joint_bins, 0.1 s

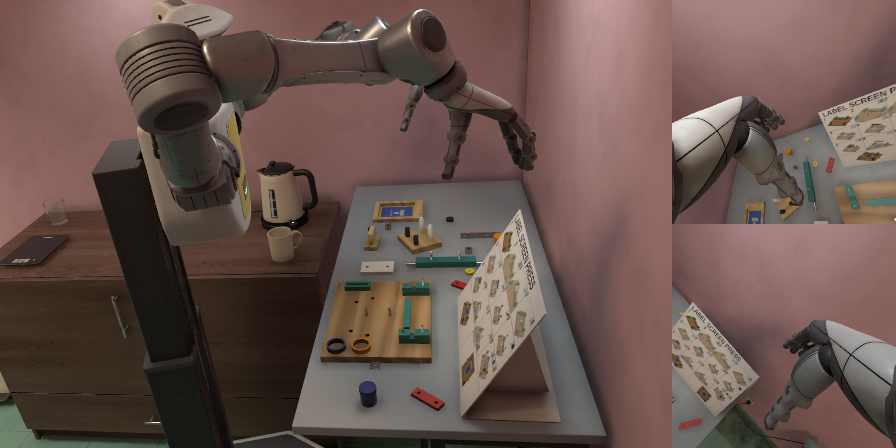R joints 2 128 10 123 103 -49 45, 535 -411 555, 0 0 -100, 100 0 0, 104, tips 9 -10 133, 25 112 135, 7 113 135, -11 113 131. L joints 91 49 -65 128 67 -97 95, 578 46 481, 0 0 -100, -100 0 0, 104, tips 9 10 133, 25 -112 135, 6 -113 135, -11 -113 131. Torso joints 909. Base. Camera 214 -1256 922, 8 89 -45, 98 -14 -11

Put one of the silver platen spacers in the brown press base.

127 128 128 128 128 128 128 255 128 128 128 128 128 128 128 128 128 128 128 128 128 128 128 128 128 128 128 255 128 128 128 128 128 128 128 128 128 128 128 128 128 134 137 121
